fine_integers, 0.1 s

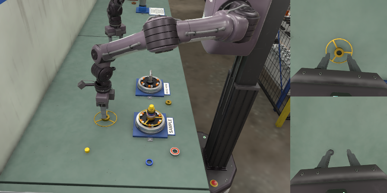R 567 -263 121, 0 0 -100, -85 -53 0, 52. L 551 231 49, 0 0 -100, 3 -100 0, 54. Base. Camera 377 1003 762, 0 -78 -62, -100 -4 5
56701,-26317,12057,-27456,15255,88,5155,55088,23129,4933,-31410,-455,-17,5362,0,0,0

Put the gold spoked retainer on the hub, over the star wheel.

56686,-26319,12051,-27458,15255,96,5155,55077,22937,4888,-31408,-450,-14,5362,9,5,0
